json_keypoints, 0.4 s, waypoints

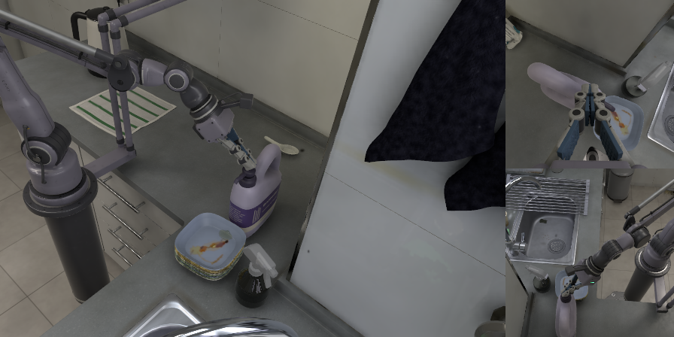R 374 254 248, 58 31 -76, 48 -88 0, 0. Camera 740 -285 819, -40 62 -67, 77 62 11
{"arm": {"points": [304.7, 217.1, 338.4, 369.1, 263.1, 247.7, 378.6, 245.5, 247.7]}}

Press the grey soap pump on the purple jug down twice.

{"arm": {"points": [306.0, 217.7, 349.8, 369.2, 263.1, 257.9, 378.7, 245.5, 257.9]}}
